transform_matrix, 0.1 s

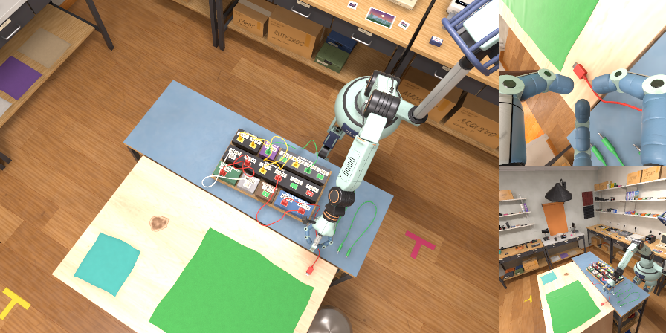R 701 68 103, 69 2 -73, -73 -2 -69, 24, tips 0 -20 133, 17 10 133, -17 10 132. Base. Camera 1090 -24 1626, -34 -18 -92, -51 86 2
matrix: 0.024 -0.727 0.687 0.701 -1.000 -0.016 0.017 0.068 -0.001 -0.687 -0.727 0.103; gripper: 0.024; thumb: 0.000 -0.020 0.133; index: 0.017 0.010 0.133; middle: -0.017 0.010 0.132
base: 0.000 0.000 0.000

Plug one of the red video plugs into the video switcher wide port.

matrix: 0.002 -0.743 0.669 0.707 -1.000 -0.008 -0.005 0.077 0.009 -0.669 -0.743 0.097; index: 0.017 0.010 0.132; middle: -0.018 0.010 0.133
